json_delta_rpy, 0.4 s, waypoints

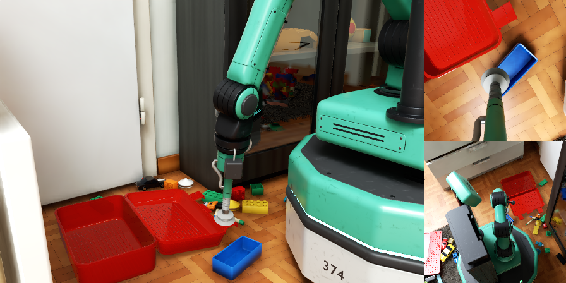R 231 353 113, 15 -3 -99, -46 -89 -4, 40. Camera -382 798 548, 78 -53 -33, -56 -83 0

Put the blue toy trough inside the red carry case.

{"arm": {"position": {"x": -18.3, "y": -3.7, "z": -5.2}, "rotation": {"roll": -2.4, "pitch": 2.2, "yaw": -4.1}}}
